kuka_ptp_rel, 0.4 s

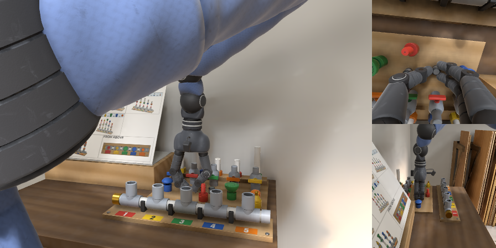R joints 118 21 -123 110 -59 17 71, 708 -40 857, 0 3 -100, -26 96 3, 8, tips 0 -14 177, 15 15 178, -15 17 178. Torso joints 568. Camera -35 -471 1168, 85 51 -14, 51 -86 -1

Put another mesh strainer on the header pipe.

PTP_REL {A1 1.13, A2 0.50, A3 0.75, A4 0.46, A5 -0.86, A6 1.11, A7 0.06}
GRIP(0.0)
